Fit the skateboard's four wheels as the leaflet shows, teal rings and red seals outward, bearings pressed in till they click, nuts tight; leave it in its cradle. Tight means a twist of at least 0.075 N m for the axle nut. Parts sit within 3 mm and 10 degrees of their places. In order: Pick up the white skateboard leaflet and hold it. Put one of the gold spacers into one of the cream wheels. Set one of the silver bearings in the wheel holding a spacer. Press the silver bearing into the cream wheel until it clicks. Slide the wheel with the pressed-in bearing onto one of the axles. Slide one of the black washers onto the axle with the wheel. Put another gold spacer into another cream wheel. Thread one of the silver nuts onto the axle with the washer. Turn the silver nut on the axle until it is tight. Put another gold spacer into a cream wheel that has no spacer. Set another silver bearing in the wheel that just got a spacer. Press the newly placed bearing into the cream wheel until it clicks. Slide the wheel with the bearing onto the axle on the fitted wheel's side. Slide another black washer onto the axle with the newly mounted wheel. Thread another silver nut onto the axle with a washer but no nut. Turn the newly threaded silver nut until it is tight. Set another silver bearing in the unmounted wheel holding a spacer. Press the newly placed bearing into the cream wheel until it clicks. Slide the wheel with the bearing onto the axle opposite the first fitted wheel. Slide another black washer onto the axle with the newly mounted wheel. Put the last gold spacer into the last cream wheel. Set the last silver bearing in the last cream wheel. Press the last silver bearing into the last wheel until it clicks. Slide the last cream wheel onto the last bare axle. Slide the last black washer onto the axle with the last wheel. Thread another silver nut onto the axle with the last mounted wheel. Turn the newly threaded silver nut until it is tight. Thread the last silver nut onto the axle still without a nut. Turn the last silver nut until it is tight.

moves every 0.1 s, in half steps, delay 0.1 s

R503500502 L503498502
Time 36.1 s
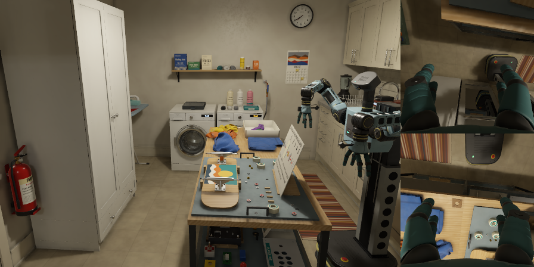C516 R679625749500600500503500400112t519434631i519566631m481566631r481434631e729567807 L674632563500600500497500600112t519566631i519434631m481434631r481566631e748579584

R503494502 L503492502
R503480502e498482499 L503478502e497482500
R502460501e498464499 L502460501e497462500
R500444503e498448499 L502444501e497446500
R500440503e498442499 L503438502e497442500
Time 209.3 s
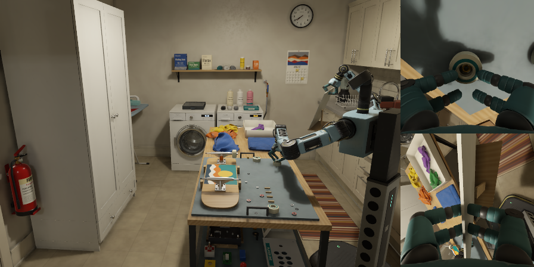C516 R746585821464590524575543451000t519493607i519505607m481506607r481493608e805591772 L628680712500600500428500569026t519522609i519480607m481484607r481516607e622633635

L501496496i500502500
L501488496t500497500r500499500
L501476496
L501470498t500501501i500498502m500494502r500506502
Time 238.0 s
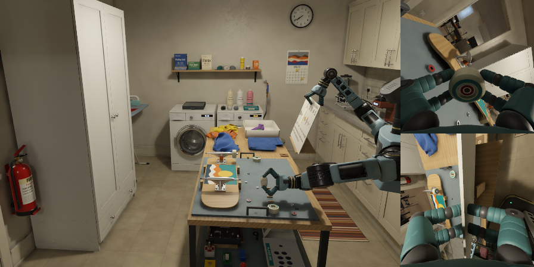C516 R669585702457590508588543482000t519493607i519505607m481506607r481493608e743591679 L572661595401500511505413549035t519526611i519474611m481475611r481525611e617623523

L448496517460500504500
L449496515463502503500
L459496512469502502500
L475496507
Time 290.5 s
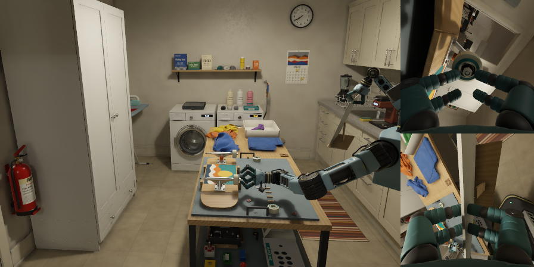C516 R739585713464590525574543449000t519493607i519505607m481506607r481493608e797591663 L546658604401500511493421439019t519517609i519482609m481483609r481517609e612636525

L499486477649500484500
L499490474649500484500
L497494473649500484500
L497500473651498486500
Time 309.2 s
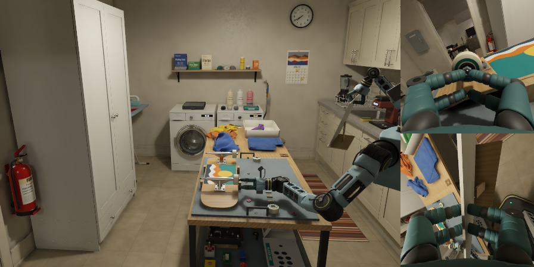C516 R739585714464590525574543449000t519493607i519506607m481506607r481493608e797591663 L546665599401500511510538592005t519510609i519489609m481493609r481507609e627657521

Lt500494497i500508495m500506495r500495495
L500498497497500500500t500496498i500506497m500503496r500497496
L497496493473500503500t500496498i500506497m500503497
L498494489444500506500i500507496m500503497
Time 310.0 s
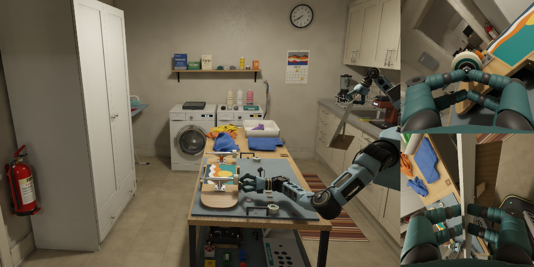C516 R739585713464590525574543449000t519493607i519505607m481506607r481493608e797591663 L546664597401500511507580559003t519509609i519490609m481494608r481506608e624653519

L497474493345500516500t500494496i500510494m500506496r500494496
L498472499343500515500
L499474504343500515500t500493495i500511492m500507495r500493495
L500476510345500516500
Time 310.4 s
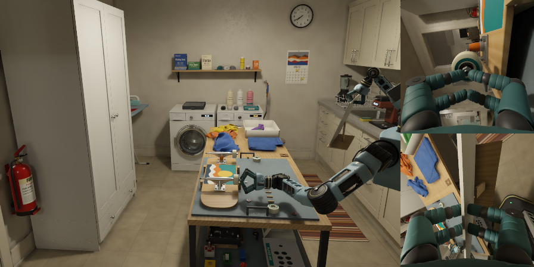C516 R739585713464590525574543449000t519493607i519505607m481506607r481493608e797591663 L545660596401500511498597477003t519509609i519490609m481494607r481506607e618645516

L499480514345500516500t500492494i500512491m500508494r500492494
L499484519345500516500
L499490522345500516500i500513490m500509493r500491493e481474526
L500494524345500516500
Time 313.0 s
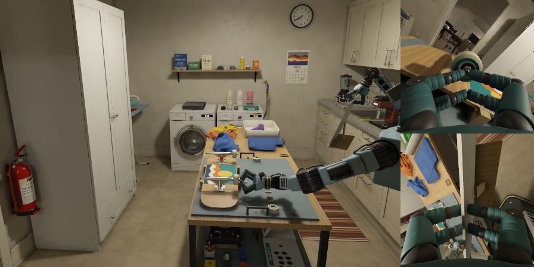C516 R739585714464590525574543449000t519493607i519505607m481506607r481493608e797591663 L546665603401500511509439579005t519510609i519489610m481495607r481506607e610631529

Lt500505500i500495500m500496500r500504500
Lt500511500i500489500m500489500r500512500
Lt500512500i500492500m500488501r500512501
Lt500507500
Lt500501500
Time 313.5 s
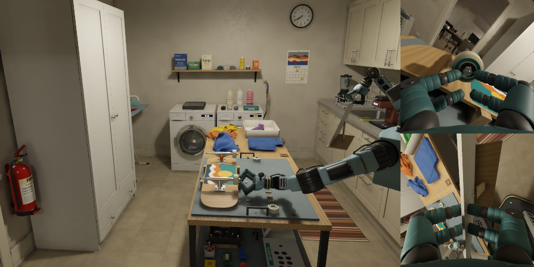C516 R739585714464590525574543449000t519493607i519505607m481506607r481493608e797591663 L546665603401500511509439579024t519521609i519481610m481484608r481516608e610631529

Lr500503501
hold
L512498497m500499500
L531494495500502497500
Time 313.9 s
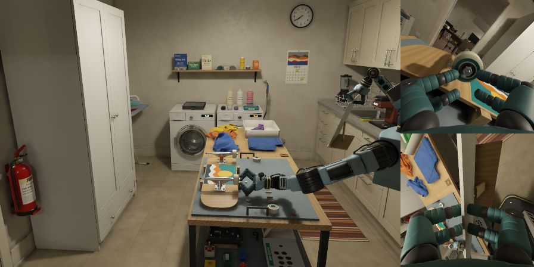C516 R739585714464590525574543449000t519493607i519505607m481506607r481493608e797591663 L546665603401500511509439579024t519520609i519480610m481481609r481520609e610631529

L550482496501504496500
L560466502503508490500
L559452508503510485500
L555440513503512482500
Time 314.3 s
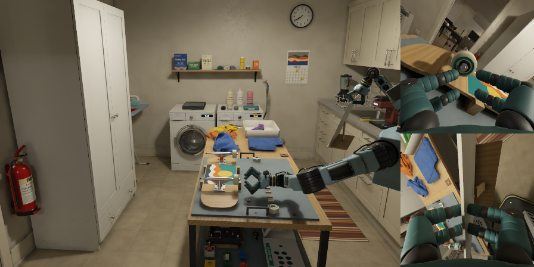C516 R739585713464590525574543449000t519493607i519505607m481506607r481493608e797591663 L555661604401505515508438578024t519520609i519480610m481480609r481520609e609629525

L548434515504512481500
L545432516504514481500
L544430517505514479500
L544430517505516479500
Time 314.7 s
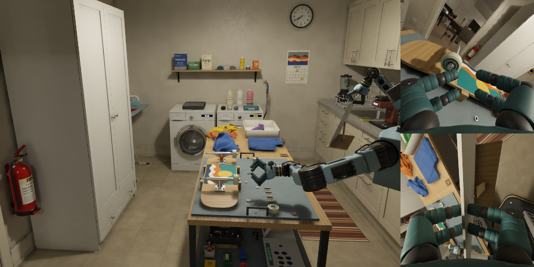C516 R739585714464590525574543449000t519493607i519505607m481506607r481493608e797591663 L562652606403514521507436576024t519520609i519480610m481480609r481520609e608625521

L544428517505516479500
L544428517504516478500
L544428517504516478500
L546426518504516478500
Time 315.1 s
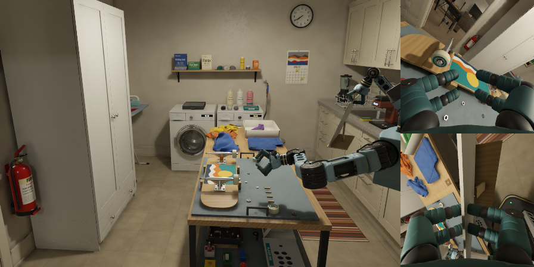C516 R739585713464590525574543449000t519493607i519505607m481506607r481493608e797591663 L569641610408525530505433574024t519520609i519480610m481480609r481520609e608620518

L547426517505516479500e497470498
L547426517505516479500e496466505
L549424518505516476500e495470506
L549426518505516476500e496476512
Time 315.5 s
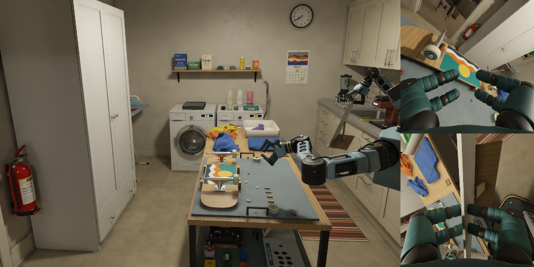C516 R739585713464590525574543449000t519493607i519505607m481506607r481493608e797591663 L578628614416537539503431572024t519520609i519480610m481480609r481520609e607614517

L550424519505516476500e496476516
L549422518505516476500
L549420518505516476500
Rt500510491 L550420519506518475500
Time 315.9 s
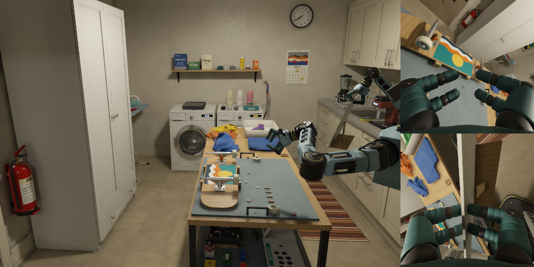C516 R739585713464590525574543449000t519493607i519505607m481506607r481493608e798590663 L586615617425547547500429570024t519520609i519480610m481480609r481520609e607610520

L551420522506518475500
L552418520504518474500
L552418520504518474500
L552416520506518475500
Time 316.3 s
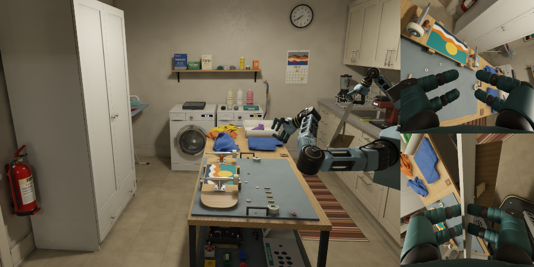C516 R739585714464590525574543449000t519493607i519506607m481506607r481493608e798590663 L595603621438556555496427569024t519520609i519480610m481480609r481520609e606606526

L549424518506518477500
L539436514504514481500
L529454508503510485500
hold
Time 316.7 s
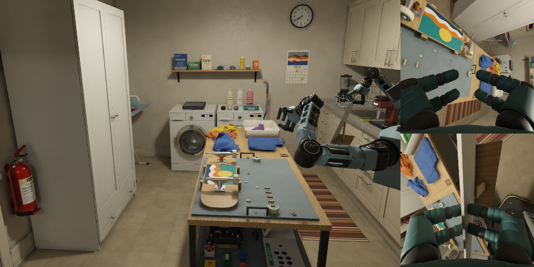C516 R739585714464590525574543449000t519493607i519506607m481506607r481493608e798590663 L602592624450561561493427568024t519520609i519480610m481480609r481520609e606602532

hold
hold
hold
B499501501
B494508511
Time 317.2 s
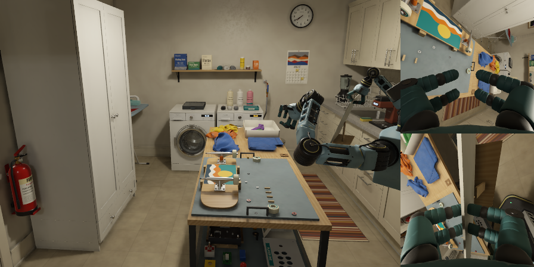C516 R739585714464590525574543449000t519493607i519506607m481506607r481493608e798590663 L603591625451561562492426567024t519520609i519480610m481480609r481520609e606601533

B485519529
B475530546
L492498480 B469537556
B469537554
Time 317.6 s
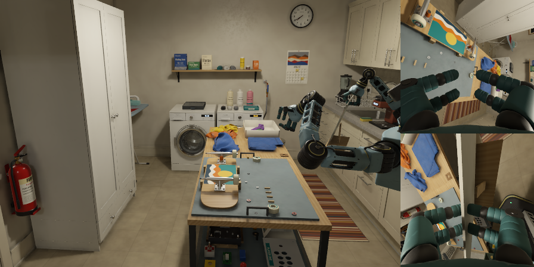C516 R726586707463590521577543454000t519493607i519505607m481506608r481493608e788590659 L597591609447562558488427567024t519520609i519480610m481480609r481520609e606601515

B476529543
B487516524
B496510506
L508500523 B500518493
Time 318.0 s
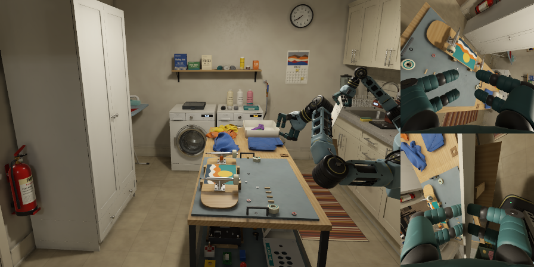C516 R703584685460590518583544465000t519493607i519506608m481506607r481493608e771590650 L587590572440561552480426564024t519520609i519480610m481480609r481520609e608601485

B500534487
B499547484
B498552483
B498549484
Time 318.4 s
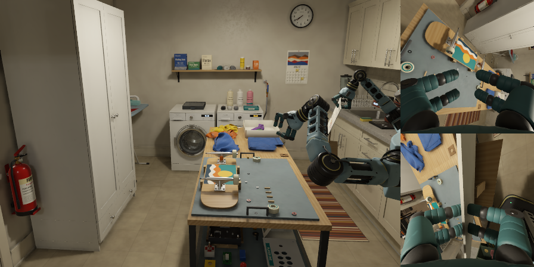C516 R702586682461590518581543461000t519493607i519506607m481506608r481493608e767590640 L582591572441562553482427566024t519520609i519480610m481480609r481520609e600601479

B499539487
B500522492
hold
hold
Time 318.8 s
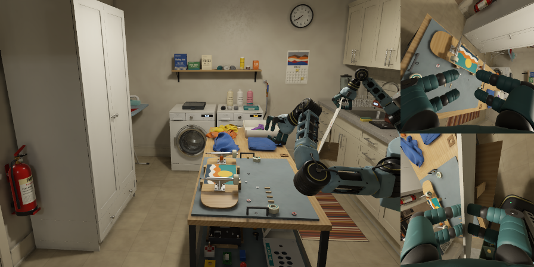C516 R695584666462590520580543459000t519493607i519506608m481506607r481493608e761590626 L571591561444561556484426565024t519520609i519480610m481480609r481520609e588601472

hold
hold
hold
hold
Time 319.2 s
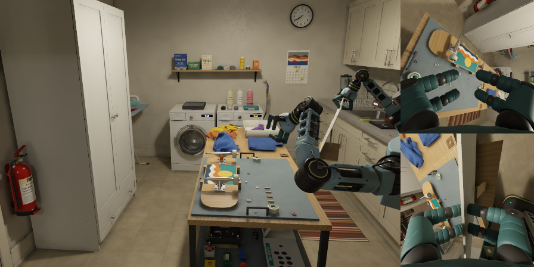C516 R697585668461590520580543459000t519493607i519506608m481506607r481493608e761590626 L573590563444561555484426566024t519520609i519480610m481480609r481520609e588601472

hold
hold
hold
hold
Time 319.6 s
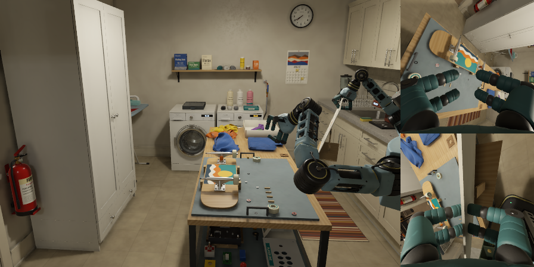C516 R697585668462590520580543459000t519493607i519506608m481506607r481493608e761590626 L573591563444561555484426566024t519520609i519480610m481480609r481520609e588601472

hold
hold
R498498496
R483502490500498500500
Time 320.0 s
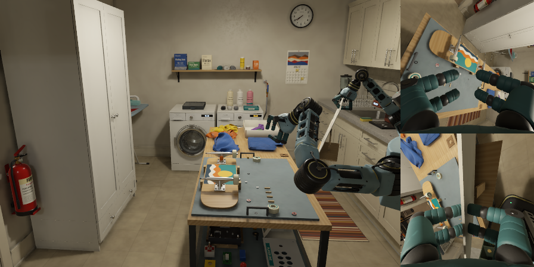C516 R697585668462590520580543459000t519493607i519506608m481506607r481493608e761590626 L573591563444561555484426566024t519520609i519480610m481480609r481520609e588601472

R464506481502496501500
R441510472502492501500
R425512468502490501500
R417514465500488503500
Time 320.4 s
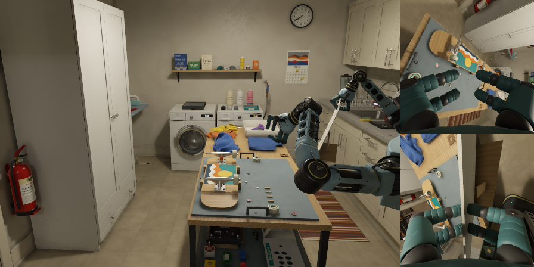C516 R690587666461590519581543461000t519493607i519506608m481506608r481493608e758590627 L573590563444561555484426566024t519520609i519480610m481480609r481520609e588601472

R414518465499488502500
R415518464500490503500
R415518464500490503500
R414516462500490503500
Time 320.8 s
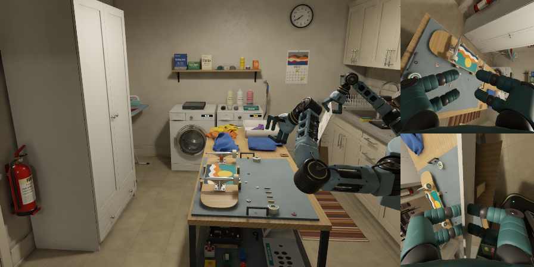C516 R678590661460590517583543465000t519493607i519506608m481506607r481493608e753590628 L573591563444561555484426566024t519520609i519480610m481480609r481520609e588601472

R413516464500488503500
R413516464500488503500
R414518465500488503500
R414518465500490503500
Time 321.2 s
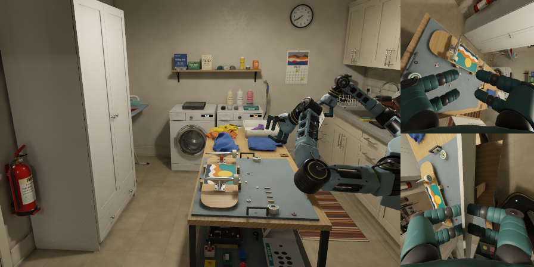C516 R661593655458590514585544471000t519493607i519506608m481506607r481493608e742589629 L573591563444561555484426566024t519520609i519480610m481480609r481520609e588601472

R414518465500490503500
R415516464500490503500
R415516464500488503500e439492493
R415516464502488501500
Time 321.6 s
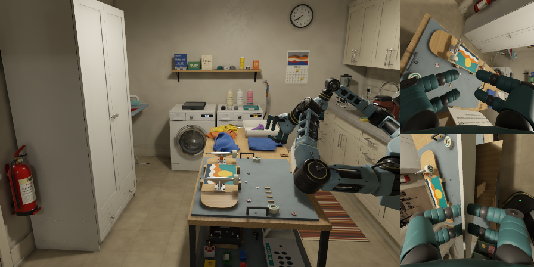C516 R647597650457590511586544476000t519493607i519506608m481506607r481493608e732588629 L573591563444561555484426566024t519520609i519480610m481480609r481520609e588601472

R414518465503488502500
R416516466502490504500
R417516468502490504500
R429514471500492503500
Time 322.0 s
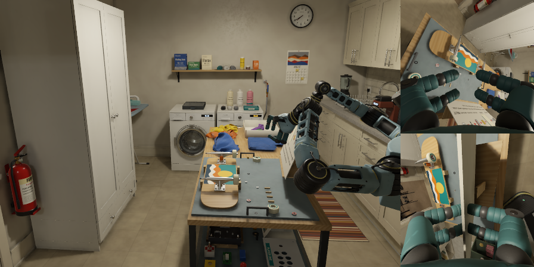C516 R632600645456590509588544482000t519493607i519506608m481506607r481493608e721587627 L573591563444561555484426566024t519520609i519480610m481480609r481520609e588601472

R445510477500492503500
R467504484
R486500492
hold
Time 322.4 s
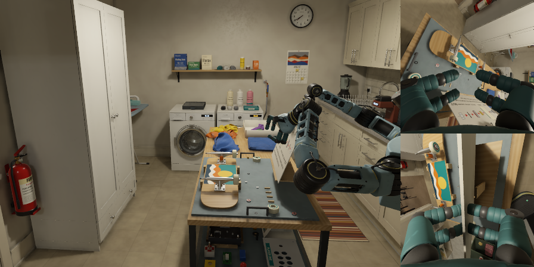C516 R623602642456589507588545485000t519493607i519506608m481506607r481493608e715587625 L572591563444561555484426566024t519520609i519480610m481480609r481520609e588601472

hold
hold
hold
R504510498
